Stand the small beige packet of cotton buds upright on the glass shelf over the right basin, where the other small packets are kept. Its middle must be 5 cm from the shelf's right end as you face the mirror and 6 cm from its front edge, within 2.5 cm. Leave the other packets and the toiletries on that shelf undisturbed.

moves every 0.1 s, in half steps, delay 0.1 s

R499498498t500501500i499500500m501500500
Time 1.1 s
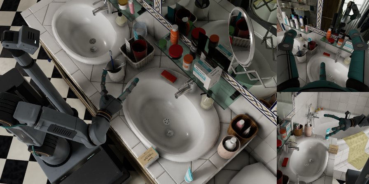C564 R461761388539512591584537460142t500418647i571541647m429541647e369716343

R502506490496502497500t500512500i490494500m510494500
R506520477491504495500
R514540455484506490500t500511499i491495499m509495499
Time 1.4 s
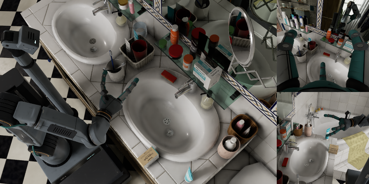C564 R461761388539513591584536459134t500425647i565538647m435537647e369716343

R519562435475510486500t500507499i491495499m509495499
R525580419467512483500t500506500i490495500m510495500
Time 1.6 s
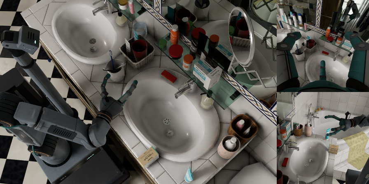C564 R463765384541516590584532456121t500431647i560534647m440534647e371716342

R526590407462514481500t500505500i490494500m510494500
R526596403459516480500t500506500i489494500m511494500
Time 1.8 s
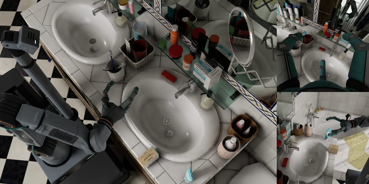C564 R465772378545521587584523450109t500435647i553531647m447531647e374716341

R523600402457514481500t500507500i490494500m510494500
R521602403457514481500t500508500i496497500m504497500
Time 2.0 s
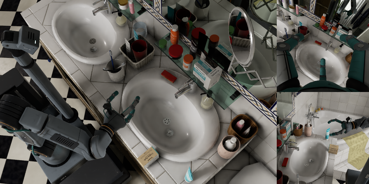C564 R467780370550528582582513445098t500439646i547527647m453527647e377716339

R520604405456514484500t500508500i496497500m504497500
R516606405457514485500t500509500i497498500m503498500
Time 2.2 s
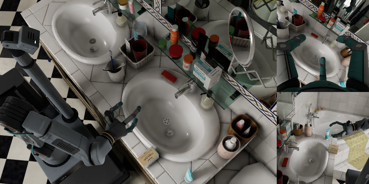C564 R470788362555534576581501441089t500444647i544525647m456525647e380717337

R514606406455512486500t500497500i498499500m502499500
R510606408456510488500t500505500i488493499m512493499
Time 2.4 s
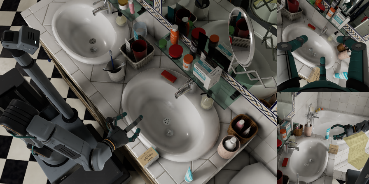C564 R471797354559540570578491439083t500449647i542524647m458524647e384718334

R509604413457510490500i499500500m501500500
R506602417460510491500t500513499i488493498m512493498
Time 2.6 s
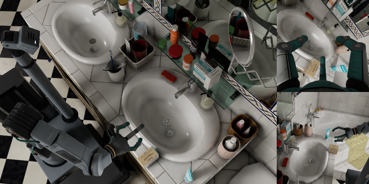C564 R473806346563546563576480438076t500448647i538521646m462521646e388719331

R504596422462508492500t500502500i505503500m495503500
R503590429463508494500
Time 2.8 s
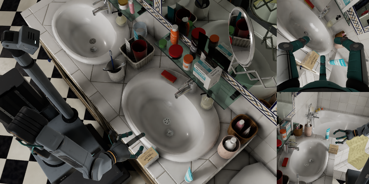C564 R473815340566550556574471439067t500455646i535520646m465520646e392721327

R500582437466506494500i507504501m493504501
R499570447471506496500t500499500
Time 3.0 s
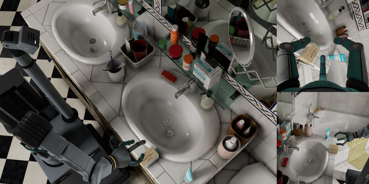C564 R474822334568554550572464441076t500453647i539523646m461523646e396723324

R498556459479504497500
R497538470486502498500
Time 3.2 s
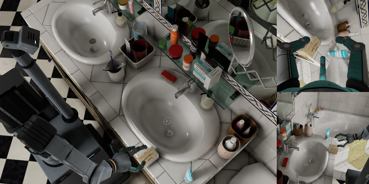C564 R474828329569557544571458443078t500453647i541523647m459523647e398724322

hold
hold
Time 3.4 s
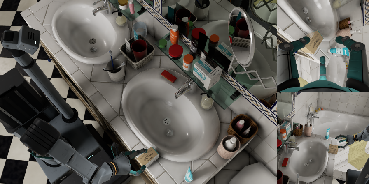C564 R474831327570558542570456444078t500453646i541523647m459523647e400725320

R499500498
hold
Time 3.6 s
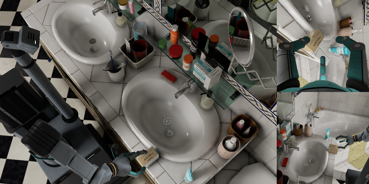C564 R474832327570558541570455445078t500453646i541523647m459523647e400725320

hold
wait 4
R508514507
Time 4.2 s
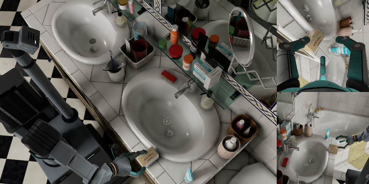C564 R474832327570558541570455445078t500453646i541523647m459523647e400725320

R517532516498500501500
R528554526
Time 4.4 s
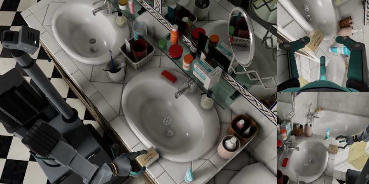C564 R475834328570558541570455445078t500453646i541523647m459523647e402726320

R535562530498498501500
R531558527
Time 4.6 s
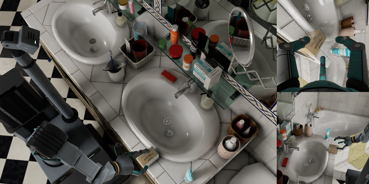C564 R478839330569559541571455445078t500453646i541523647m459523647e408729319

R524544522
R513526513
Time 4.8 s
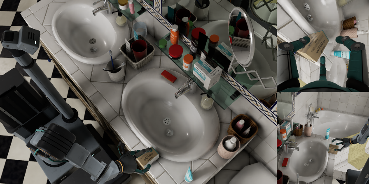C564 R480843332569559542571455446078t500453646i541523647m459523647e413732319

R505512506
hold
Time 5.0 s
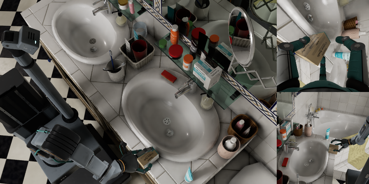C564 R481845333569559542571455446078t500453646i541523647m459523647e414733318

Rt500506500i495497500m505497500
Rt500512500i490494500m510494500
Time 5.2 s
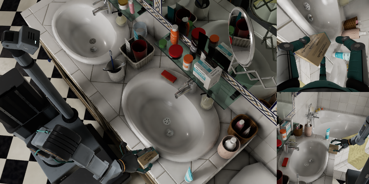C564 R481845333569559542571455446077t500454647i540523647m460523647e415733318

Rt500512500i490494500m510494500
hold
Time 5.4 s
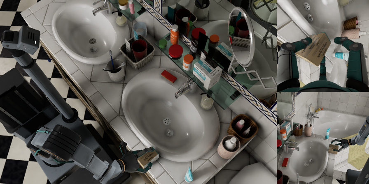C564 R481845333569559542571455446060t500463647i533519647m466519647e415733318

Rt500504499i495497499m506497499
Rt500506498i492496497m509495497
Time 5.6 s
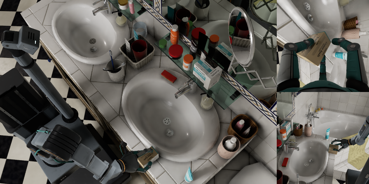C564 R481845333569559542571455446056t500464647i531517647m468519647e415733318

Rt500508497i490494496m512493496
Rt500508498m510492497
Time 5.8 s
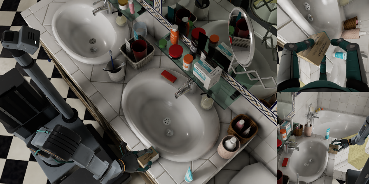C564 R481845333569559542571455446050t500465646i525514644m471519646e415733318

Rt500510498i494497499m509490497
hold
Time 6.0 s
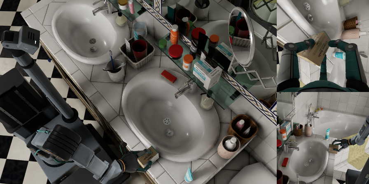C564 R481845333569559542571455446046t500466646i521512643m472520646e415733318

hold
Rm508489497
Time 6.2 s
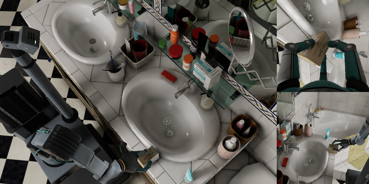C564 R481845333569559542571455446044t500466646i519511643m472520646e415733318

hold
R500494500
R500484500e500486500
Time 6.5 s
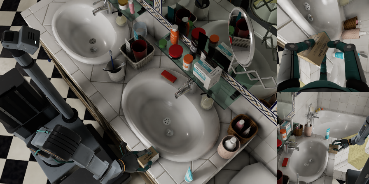C564 R481845333569559542571455446044t500466646i519511643m472520646e415733318

R498470501m507488497e500470500
R497452499e498454501
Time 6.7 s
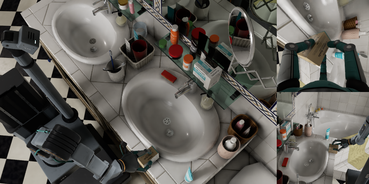C564 R481843333569559542571455446045t500466646i519511643m471519646e414732319

R497438499e493442504
R497434499e491438504
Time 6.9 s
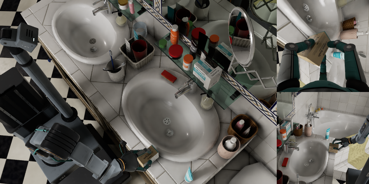C564 R481839333569559541571455446045t500466646i519511643m471519646e414727319

R499436498e495440503
R499438498e496442502
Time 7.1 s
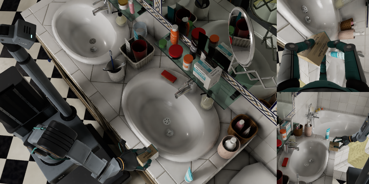C564 R481833333569559541571455446045t500466646i519511643m471519646e413722319

R499440498e498444501
R497442499e500444500
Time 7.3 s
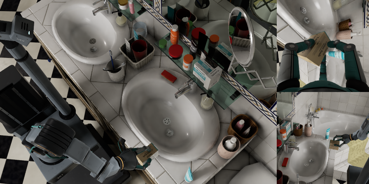C564 R481828333569559542571455446045t500466646i519511643m471519646e413718319

R498444501e500444500
R498444501e500446500
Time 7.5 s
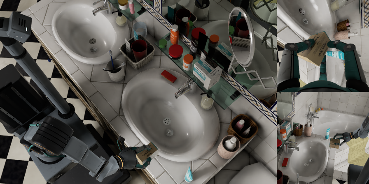C564 R481824333569559541571455446045t500466646i519511643m471519646e413713319

R500446500m507488497e502448499
R499446498e502448499
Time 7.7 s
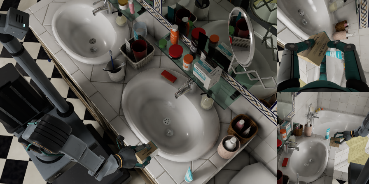C564 R481820333569559541571455446045t500466646i519511643m470518646e413709319

R499452498e507450496
R497462499e511460495
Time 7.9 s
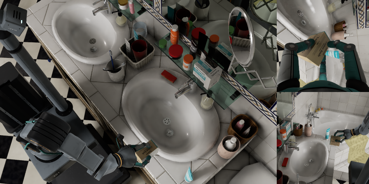C564 R481816333569559542571455446045t500466646i519511643m470518646e413705319

hold
hold
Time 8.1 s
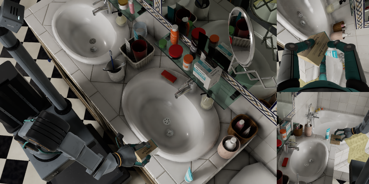C564 R481813333569559541571455446045t500466646i519511643m470518646e414702319

hold
hold
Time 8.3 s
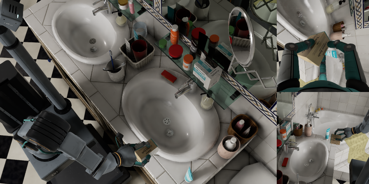C564 R481813333569559542571455446045t500466646i519511643m470518646e415702318

R516490510
R535482521
R566470539502498499500
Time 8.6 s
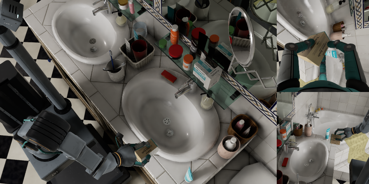C564 R482813334569559542571455446045t500466646i519511643m470518646e415701320

R588460552502496499500
R604454562502494499500
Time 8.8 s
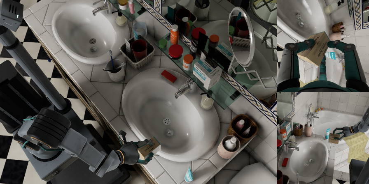C564 R488811337569559542571455446045t500466646i519511643m470518646e416701323

R611450568502492499500
R614448569502492499500
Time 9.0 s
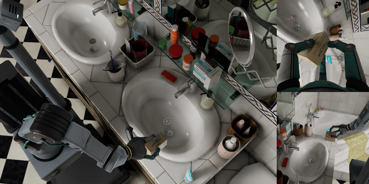C564 R496807342568559544572455447045t500466646i519511643m470518646e418701328

R614448569502492499500
R611450568502492499500
